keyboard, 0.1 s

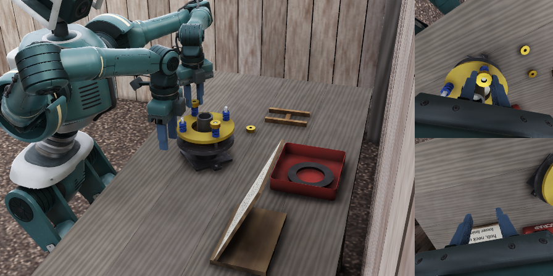R -115 686 1153, 0 100 0, 33 0 94, 46. L -59 740 1461, 0 100 0, 86 0 51, 27. Base. Camera 898, -1 51 86, 100 3 0

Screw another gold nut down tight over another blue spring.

L> e1 x6
